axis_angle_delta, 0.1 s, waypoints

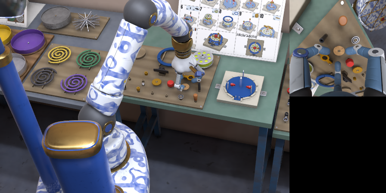R 438 -257 31, 1 -2 -100, -7 100 -2, 43, tips 0 -29 132, 26 15 132, -25 15 133. Base. Camera -878 -301 1317, 69 11 -71, 5 -99 -10

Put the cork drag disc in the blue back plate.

position: 0.0 0.2 -0.1; rotation: 0.76 0.49 -0.42 0.5; gripper: 4.3; thumb: 0.0 0.0 0.0; index: 0.0 0.0 0.0; middle: 0.0 0.0 -0.1
base: 0.1 0.0 0.0
